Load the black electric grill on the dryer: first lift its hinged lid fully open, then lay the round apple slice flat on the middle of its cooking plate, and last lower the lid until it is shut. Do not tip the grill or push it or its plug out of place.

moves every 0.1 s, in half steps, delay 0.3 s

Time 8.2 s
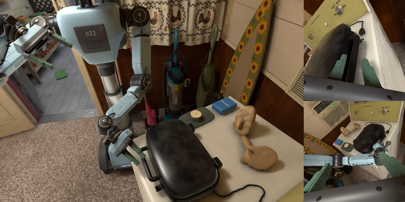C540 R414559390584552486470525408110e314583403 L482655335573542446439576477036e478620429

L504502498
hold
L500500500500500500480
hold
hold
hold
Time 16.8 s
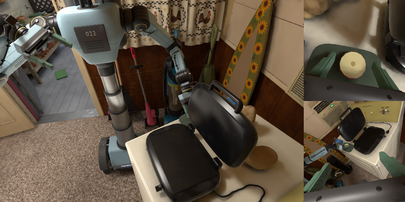C540 R414559390584552486470525408110e314583403 L551663407530571437409500458084e527608515

hold
hold
hold
hold
L499480503
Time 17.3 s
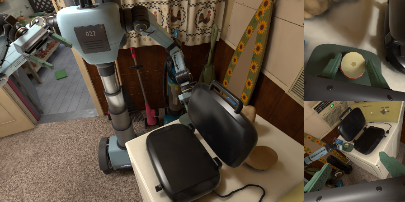C540 R414559390584552486470525408110e314583403 L551663407530571437409500458058e527609515

L495462509
L482452514500502500500
L466450516e496484526
L440456518500504500500e478498526
L418464517e466510523
L408472503500504500500e464524508
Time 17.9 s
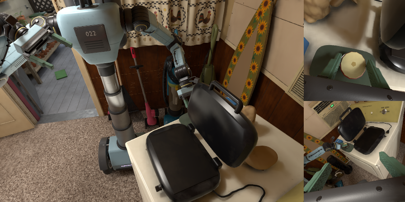C540 R414559390584552486470525408110e314583403 L547653409529571436409500459058e528604519

L406476487500506500500e467538488
L413478463e476552458
L424478443501504502500e487558427
L442478422501506502500e497556404
L461478410500506500500e500550392
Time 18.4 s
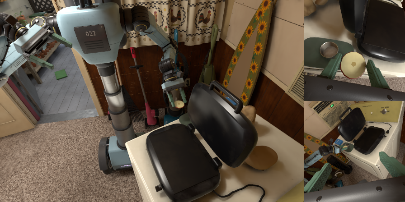C540 R414559390584552486470525408110e314583403 L523645408527571435407501462058e519613517

L478480405500506500500e504538386
L492484402e506526389
L502488400500504500500e504514394
L508492399500506500500e502506402
L513498401498506501500e502500410
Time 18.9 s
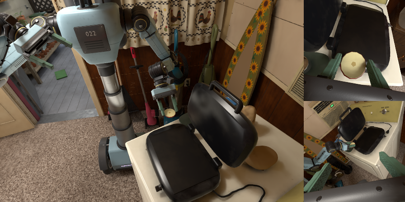C540 R414559390584552486470525408110e314583403 L513640384524572435406500466058e519625488

L518504402498506501500e500494418
L519514414e499492429
L518522428500504500500e497492445
L515528448e494496466
L510526468498502501500
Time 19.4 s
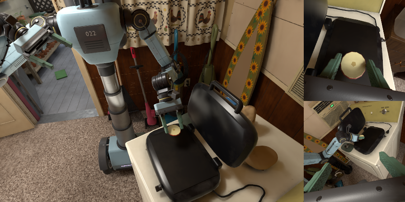C540 R414559390584552486470525408110e314583403 L517640357521572434405500470058e519624463

L505518487
hold
hold
hold
L501516493
